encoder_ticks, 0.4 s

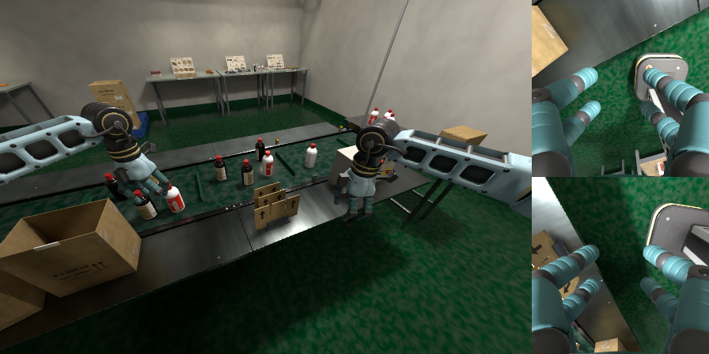R joints 105 45 -100 96 -79 90 42, 498 -194 1115, 0 0 -100, -99 -14 0, 40, tips 19 -27 131, 19 29 131, -19 29 131, -19 -29 131. L joints 122 68 -115 97 -78 94 -63, 470 368 1142, 0 0 -100, 0 -100 0, 40, tips 19 28 131, 19 -28 131, -19 -28 131, -19 28 131. Torso joints 793. Base. Head 5 39. Camera 140 9 1505, 77 7 -63, 9 -100 0
3242,2559,914,3138,1145,3070,2524,40,19,-27,131,19,29,131,-19,29,131,-19,-29,131,3437,2820,741,3150,1165,3114,1329,40,19,28,131,19,-28,131,-19,-28,131,-19,28,131,793,0,0,2048,2105,2490

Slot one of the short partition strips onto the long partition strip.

3226,2561,910,3136,1132,3057,2369,35,19,-26,131,19,26,131,-19,26,131,-19,-26,131,3436,2821,739,3151,1161,3112,1329,44,19,30,130,19,-30,131,-19,-30,131,-19,30,131,794,0,0,2048,2105,2490
